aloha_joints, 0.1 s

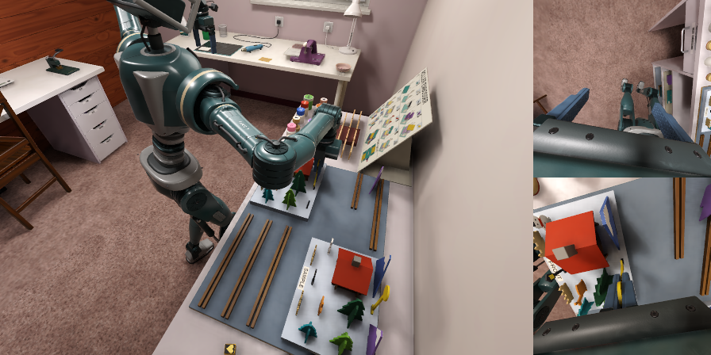R joints 79 105 -86 123 -91 83 -8, 280 -461 992, 0 1 -100, 43 -90 -1, 3. L joints -18 129 42 119 131 -86 49, 338 244 1201, 0 0 -100, 0 -100 0, 110. Torso joints 449. Base. Camera -295 -812 1601, 49 51 -71, 73 -69 0
[-0.321, 2.259, 0.740, 2.084, 2.284, -1.502, 0.855, 1.00, 1.373, 1.834, -1.496, 2.138, -1.584, 1.441, -0.135, 0.03, 0.449, 0.000, 0.000, 0.000]

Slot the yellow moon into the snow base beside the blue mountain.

[-0.321, 2.259, 0.740, 2.084, 2.284, -1.502, 0.855, 1.00, 1.371, 1.833, -1.499, 2.137, -1.587, 1.436, -0.135, 0.00, 0.449, 0.000, 0.000, 0.000]
